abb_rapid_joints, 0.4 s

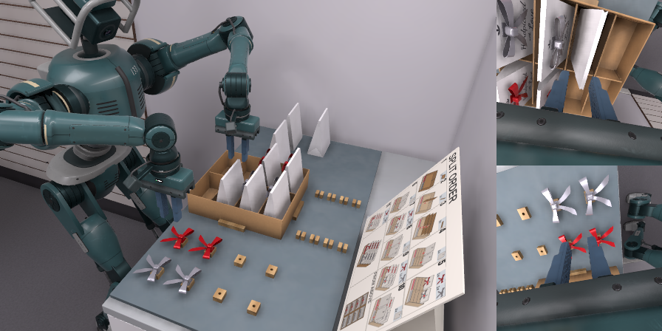R joints 124 43 -122 96 -67 80 -53, 480 -234 189, 1 0 -100, -99 -12 -1, 24. L joints 116 18 -111 86 -64 81 -21, 480 56 188, 0 2 -100, -99 -13 -1, 30. Torso joints 338. Base. Camera 971 -744 778, -41 72 -55, 86 50 1
T_ROB_R: MoveAbsJ [124.3,43.1,-122.4,96.3,-66.6,80.2,-52.5], vmax, fine, tool0;
T_ROB_R: g_MoveTo 24.2;
T_ROB_L: MoveAbsJ [116.4,17.6,-111.5,86.4,-64.4,80.8,-20.6], vmax, fine, tool0;
T_ROB_L: g_MoveTo 29.6;
Set_torso [337.5];
Set_base [0.0,0.0,0.0];

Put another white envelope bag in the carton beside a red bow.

T_ROB_R: MoveAbsJ [124.2,43.1,-122.4,96.3,-66.7,80.2,-52.5], vmax, fine, tool0;
T_ROB_L: MoveAbsJ [118.9,27.3,-116.3,86.5,-67.2,85.8,-30.9], vmax, fine, tool0;
